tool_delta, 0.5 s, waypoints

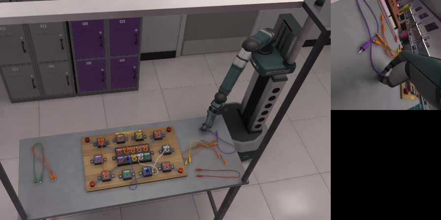R 423 1831 1371, -39 92 4, -17 -3 -98, 1, tips 15 35 124, 16 57 125, 7 45 63. Base. Camera 1846, 8 77 63, 100 -10 0

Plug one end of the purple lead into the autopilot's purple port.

R504513503483466477499t503510497i501492497m500500500
